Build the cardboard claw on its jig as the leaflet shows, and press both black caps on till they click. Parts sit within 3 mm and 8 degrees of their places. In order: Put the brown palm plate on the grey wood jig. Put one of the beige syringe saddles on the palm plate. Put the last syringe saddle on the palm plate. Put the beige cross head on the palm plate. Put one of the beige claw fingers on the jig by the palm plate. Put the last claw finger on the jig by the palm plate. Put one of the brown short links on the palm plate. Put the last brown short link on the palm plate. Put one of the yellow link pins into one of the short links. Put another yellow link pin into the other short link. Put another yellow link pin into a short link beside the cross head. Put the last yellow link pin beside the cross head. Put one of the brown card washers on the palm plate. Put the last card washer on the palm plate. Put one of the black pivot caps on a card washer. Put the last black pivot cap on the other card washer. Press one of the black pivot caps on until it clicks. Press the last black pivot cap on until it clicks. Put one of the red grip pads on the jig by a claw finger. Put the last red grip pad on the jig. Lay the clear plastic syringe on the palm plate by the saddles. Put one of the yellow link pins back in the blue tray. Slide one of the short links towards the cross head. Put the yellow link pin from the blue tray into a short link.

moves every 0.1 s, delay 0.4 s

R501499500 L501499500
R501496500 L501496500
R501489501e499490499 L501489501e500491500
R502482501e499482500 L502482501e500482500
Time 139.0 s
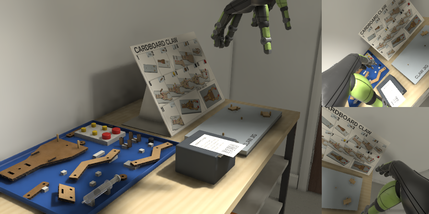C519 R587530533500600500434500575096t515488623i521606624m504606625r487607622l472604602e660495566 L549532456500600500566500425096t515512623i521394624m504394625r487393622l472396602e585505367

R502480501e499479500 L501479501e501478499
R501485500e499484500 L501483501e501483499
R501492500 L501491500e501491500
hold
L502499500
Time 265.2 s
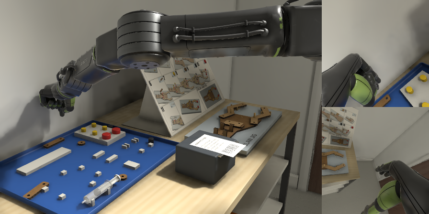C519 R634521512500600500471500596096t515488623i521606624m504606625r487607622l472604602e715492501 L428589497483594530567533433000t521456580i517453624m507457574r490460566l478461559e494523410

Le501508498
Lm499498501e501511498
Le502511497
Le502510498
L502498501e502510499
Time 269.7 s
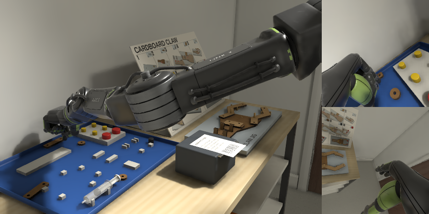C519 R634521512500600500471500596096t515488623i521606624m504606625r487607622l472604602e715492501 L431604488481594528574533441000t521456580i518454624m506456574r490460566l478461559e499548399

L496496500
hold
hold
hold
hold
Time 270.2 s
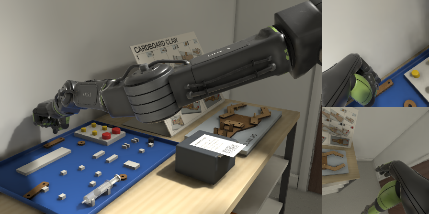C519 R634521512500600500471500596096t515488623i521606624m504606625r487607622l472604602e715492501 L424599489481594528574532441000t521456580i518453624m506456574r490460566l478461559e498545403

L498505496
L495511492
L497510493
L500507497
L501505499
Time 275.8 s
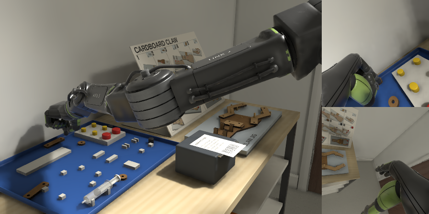C519 R634521512500600500471500596096t515488623i521606624m504606625r487607622l472604602e715492501 L431600492481594528574533441000t521456580i518454624m506456574r490460566l478461559e499547401

hold
hold
Li499498501
Lt500498505i498490503
Lt498508529i498476505
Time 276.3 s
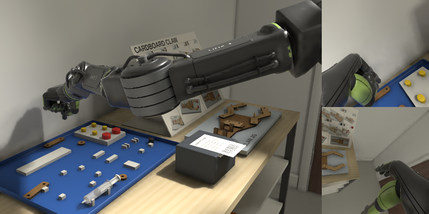C519 R634521512500600500471500596096t515488623i521606624m504606625r487607622l472604602e715492501 L431589492481594528574533441000t521456580i518454624m506456574r490460566l478461559e497541398

Lt496532542i498457502
Lt495550535i499458499l501500500
Lt496547515i500465495
Lt498525501
Lt499511497i500487496
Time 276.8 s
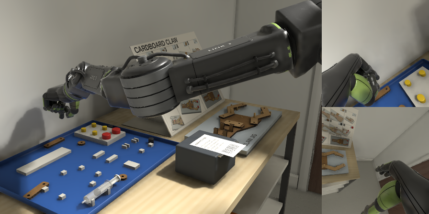C519 R634521512500600500471500596096t515488623i521606624m504606625r487607622l472604602e715492501 L431589492481594528574532441000t520458599i515437628m506456574r490460566l478461559e497541398

Li500487496
Lt500503499i500486495
Li500484495
L499499499t500490501i500497498
L496505496500499500500i500499499
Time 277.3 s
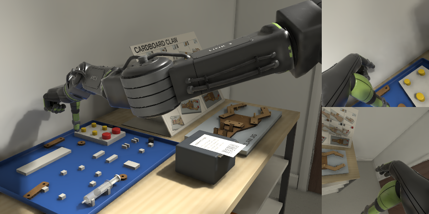C519 R634521511500600500471500596096t515488623i521606624m504606625r487607622l472604602e715492501 L432590491481594528574532441065t515510624i515404627m506456574r490460566l478461559e497541398

L494510494500496498500t500492501i500504500
L497508496501491497500i500501500
L499503498502488496500t500494501i500506500m500500499r500500499l501500499
L501500498502487496500t500489501i500509501m500500497r500500497l501500497
L501499498502487496500t500488501i500511501
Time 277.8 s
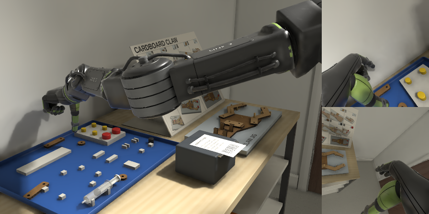C519 R634521512500600500471500596096t515488623i521606624m504606625r487607622l472604602e715492501 L431592490481594527575532442057t515503624i515404626m506456574r490460566l478461559e497541398

L501499499503487496500t500502499i500496499m500500502r500500501l500500501
L500499499503487497500l500500502
L501500499503487497500t500507499
L501499499503487497500r500500501l500500501e502505508
L501499499503487497500
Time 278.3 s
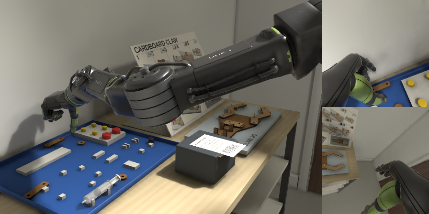C519 R634521512500600500471500596096t515488623i521606624m504606625r487607622l472604602e715492501 L430594489483595527588527462040t515491625i515416627m507456571r490460563l479461557e499546400

L501499499503487497500
L501500499503487497500
L501499499503487497500
L501499499504487497500
L501499499504487498500
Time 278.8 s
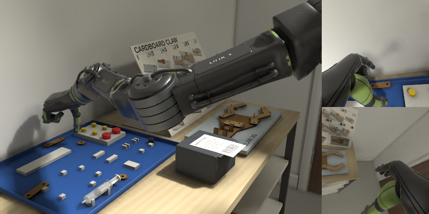C519 R634521512500600500471500596096t515488623i521606624m504606625r487607622l472604602e715492501 L429594489482594528596523487053t515499624i515407625m506456575r490460566l478461559e500550404

L501499499504487498500
L501499499504487498500
L501499499504487499500
L501499499504487499500
L501500499504487499500
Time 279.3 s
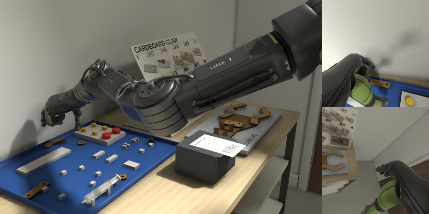C519 R634521512500600500471500596096t515488623i521606624m504606625r487607622l472604602e715492501 L429595489480593530598517513053t515499624i515407625m506456575r490460566l478461559e502554409

L501499499505487499500
L501499499505487499500e502501510
L501499499504487500500
L502499499504487500500
L502499499505488500500
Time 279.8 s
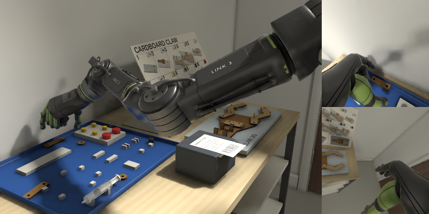C519 R634521512500600500471500596096t515488623i521606624m504606625r487607622l472604602e715492501 L429595489475591532592512538053t515499624i515407625m506456575r490460566l478461559e504557415

L501499498505488500500
L501500498504487501500
L501500499504487501500
L502500499505487501500
L502499499505487501500
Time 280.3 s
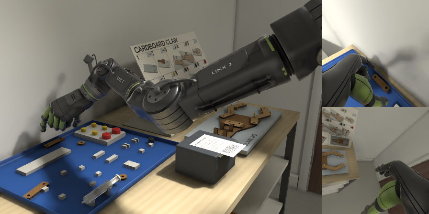C519 R634521512500600500471500596096t515488623i521606624m504606625r487607622l472604602e715492501 L429596488467589533580507560053t515499624i515407625m506456575r490460566l478461559e506558421

L501500499504487502500
L501501499504487502500
L500505497504489501500
L498512494502493501500
L497514493501497501500
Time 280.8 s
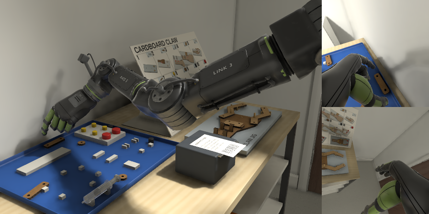C519 R634521512500600500471500596096t515488623i521606624m504606625r487607622l472604602e715492501 L429596488458585531562502579053t515499624i515407625m506456575r490460566l478461559e509559428

L499508496
hold
hold
L498500503
L494503507
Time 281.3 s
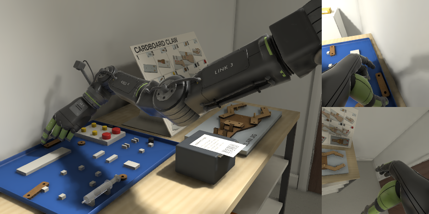C519 R634521512500600500471500596096t515488623i521606624m504606625r487607622l472604602e715492501 L427602486452583529550499587053t515499624i515407625m506456575r490460566l478461559e511559434

L496505505
L500506501
L502504499
L502502499
hold
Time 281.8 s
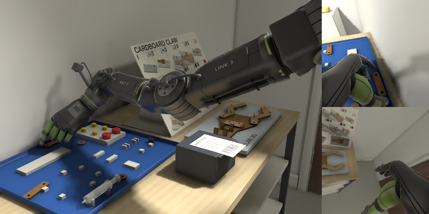C519 R634521512500600500471500596096t515488623i521606624m504606625r487607622l472604602e715492501 L425603488452583529550499586053t515499624i515407625m506456575r490460566l478461559e512557437

L501499499
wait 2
Lt500494500i500506500
hold
Li500506500
Lt500495500i500506500
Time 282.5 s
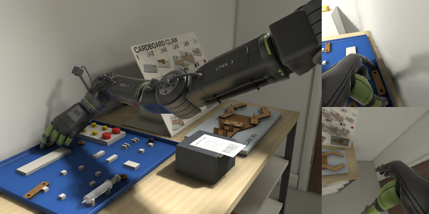C519 R634521512500600500471500596096t515488623i521606624m504606625r487607622l472604602e715492501 L425606488452583529550499586053t515499624i515407625m506456575r490460566l478461559e513557439

Lt500495500i500506500
Lt500498500i500502500
Lt500495500i500504500m500500498r500500498l500499499
L505499498500502500500m500500497r500500497l501499498
L509498496500504500500t500494500i500505500m500500497l501500497
L510498495500507500500t499495500i500506500m500500497r500500497l500500498
L509499496500510500500
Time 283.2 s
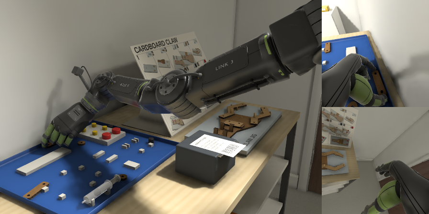C519 R634521512500600500471500596096t515488623i521606624m504606625r487607622l472604602e715492501 L425606488452583529550499586043t515494624i515414625m506456575r490460566l478461559e513557439

L508500497500511500500t499496500i500506500m500500497r500499498l500499498
L507500497500511500500
L508499497500512499500t500497500i500505500e495502475
L509499497500511499500e495500475
L509499497500508500500t500497500i499504500
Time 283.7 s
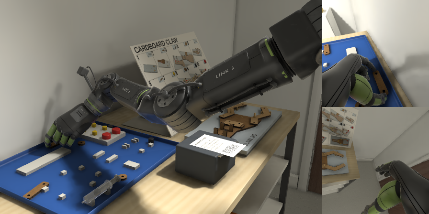C519 R634521511500600500471500596096t515488623i521606624m504606625r487607622l472604602e715492501 L429605487455583533559499581039t516490624i516417625m507456570r490460562l478461556e511562429

L509499497501506500500t500496500i499504500
L506498498i500504500
L503498499500501500500t499496500i500504500
Lt500496500i500504500
Lt500496500i500504500
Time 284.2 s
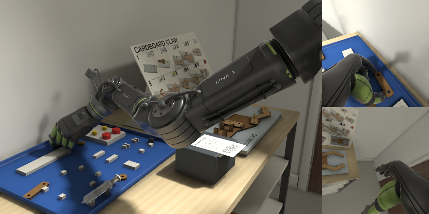C519 R634521512500600500471500596096t515488623i521606624m504606625r487607622l472604602e715492501 L433606485462583541573500568032t516486624i516422625m507456568r490459561l479460555e509564416

Lt500496500i500503500
Lt500496500i500503500
Li500503500
Lt500503500i500496500m500500501r500500501l500500501
Lt499514501i499484501m500501503r500500502l501501503
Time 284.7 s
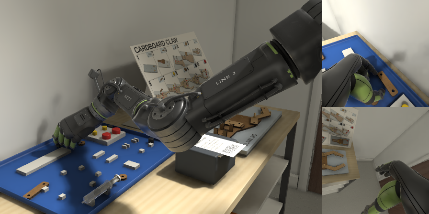C519 R634521512500600500471500596096t515488623i521606624m504606625r487607622l472604602e715492501 L434606485464583543575499566023t515480624i515429625m507456568r490459561l479460555e509564414

Lt500521500i500477500m500500505r500499503l500501504
Lt500517500m500500505r500500503l500501503
Lt500511499i500489499
Lt500504500i500497500
Lt500501500r500501501
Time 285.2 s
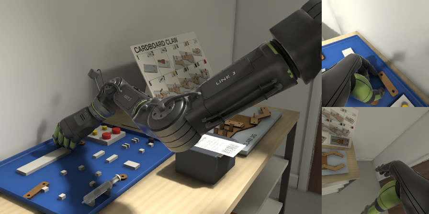C519 R634521512500600500471500596096t515488623i521606624m504606625r487607622l472604602e715492501 L434606485464583543575499566026t515482625i515425626m507456569r490459562l479460556e509564414

hold
L502496500
L501494500r500500501
L501490499
L501485499
L501479499
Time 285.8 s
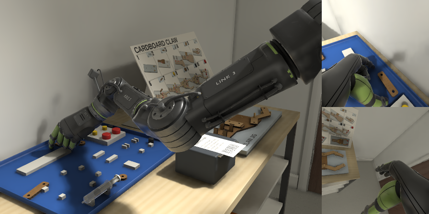C519 R634521512500600500471500596096t515488623i521606624m504606625r487607622l472604602e715492501 L434606485464583543575499566052t515499625i515407626m507456574r490460565l478461559e509564414

L501473499
L501470500
L501472500
L501482499
hold
